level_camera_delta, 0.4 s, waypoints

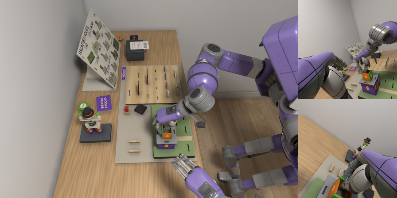R 57 746 434, -11 99 1, -99 -11 2, 0, tips 15 40 124, 24 53 125, 7 54 125, -10 43 56. L 141 657 231, -10 82 57, 68 47 -56, 96, tips 15 12 123, 21 -106 124, 4 -106 125, -13 -107 122. Base. Camera 887, 0 78 62, 100 0 0

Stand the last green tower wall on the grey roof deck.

R500505500t502511496i498494498m499494497r500499501 L500500500 B500500500
